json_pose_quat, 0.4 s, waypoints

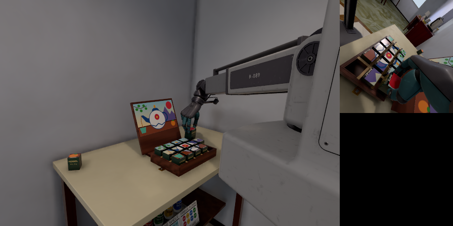R 660 -26 103, 11 -3 -99, -41 91 -7, 37, tips 15 18 122, 24 70 123, 6 70 123, -8 28 64, -17 31 56. Base. Camera -142 427 390, 90 -38 -22, -38 -92 4
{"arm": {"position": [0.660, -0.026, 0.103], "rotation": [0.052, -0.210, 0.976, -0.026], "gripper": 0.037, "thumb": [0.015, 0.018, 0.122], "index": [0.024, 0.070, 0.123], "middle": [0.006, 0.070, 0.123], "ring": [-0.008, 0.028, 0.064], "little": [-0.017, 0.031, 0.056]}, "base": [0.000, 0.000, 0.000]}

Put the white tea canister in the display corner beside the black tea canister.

{"arm": {"position": [0.659, -0.026, 0.093], "rotation": [0.052, -0.209, 0.976, -0.027], "gripper": 0.022, "thumb": [0.016, 0.029, 0.120], "index": [0.024, 0.065, 0.122], "middle": [0.006, 0.064, 0.121], "ring": [-0.009, 0.028, 0.063], "little": [-0.017, 0.031, 0.057]}}
